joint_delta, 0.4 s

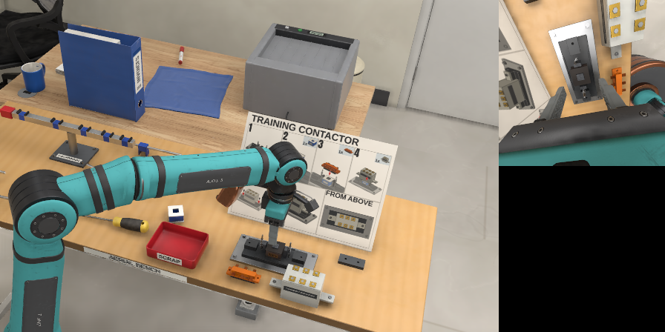R joints 41 5 94 0 81 -137, 550 -429 107, 0 0 -100, -99 -11 0, 62. Camera -531 -771 1230, 72 29 -63, 41 -91 6

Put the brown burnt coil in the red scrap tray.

R499503508501487500500
